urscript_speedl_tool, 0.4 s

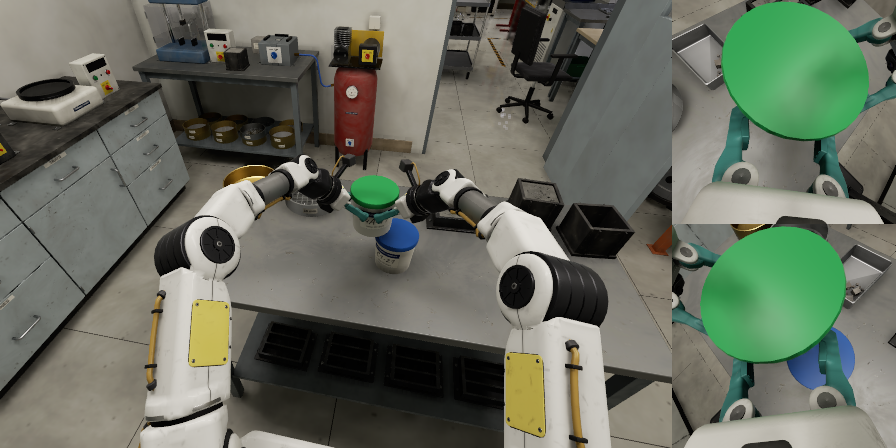R 135 535 632, -51 70 50, 70 0 72, 72. L 50 536 649, 66 70 27, 38 0 -92, 72. Camera 1580, 0 68 74, 100 0 0

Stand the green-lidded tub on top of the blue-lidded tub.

speedl(in_tool([-0.087, 0.092, -0.069, 0.03, 0.01, -0.02]), a=5) # right
rq_move(0) # right
speedl(in_tool([0.080, 0.062, 0.103, 0.00, -0.01, -0.03]), a=5) # left
rq_move(0) # left
